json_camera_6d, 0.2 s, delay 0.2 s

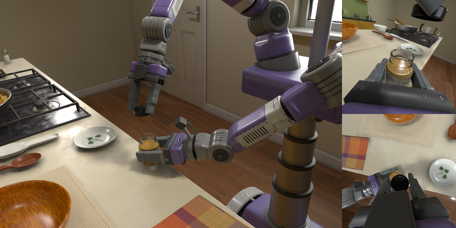R -84 -17 823, -20 98 0, -87 -18 46, 49. L -74 103 859, -94 8 33, 27 -44 86, 63. Camera 508, -5 -90 -44
{"right": {"position": [-0.084, -0.017, 0.823], "rotation": [-0.455, -0.094, -0.885, -0.868, -0.176, 0.465], "gripper": 0.049}, "left": {"position": [-0.074, 0.103, 0.859], "rotation": [-0.215, -0.895, -0.390, 0.268, -0.438, 0.858], "gripper": 0.063}}

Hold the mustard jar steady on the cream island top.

{"right": {"position": [-0.074, 0.003, 0.812], "rotation": [-0.455, -0.094, -0.885, -0.868, -0.176, 0.465], "gripper": 0.040}, "left": {"position": [-0.074, 0.103, 0.859], "rotation": [-0.216, -0.895, -0.391, 0.268, -0.440, 0.857], "gripper": 0.053}}
